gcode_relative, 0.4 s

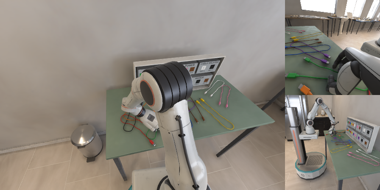R 479 -14 11, 34 -32 -88, -67 -74 1, 14, tips 24 41 155, 24 93 156, 9 62 101, -14 57 91, -30 55 82. Base. Camera 23 149 731, 71 -7 -70, -10 -100 0

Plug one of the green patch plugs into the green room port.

G91 G1 X0.0 Y-0.2 Z1.9 A0.0 B0.0 C0.0 S18.9
M100 (thumb) 0.3 2.8 -1.3
M100 (index) 0.2 -1.8 0.4
M100 (middle) -1.0 -0.4 0.9
M100 (ring) 0.1 -0.3 1.0
M100 (little) -0.4 -0.2 1.5
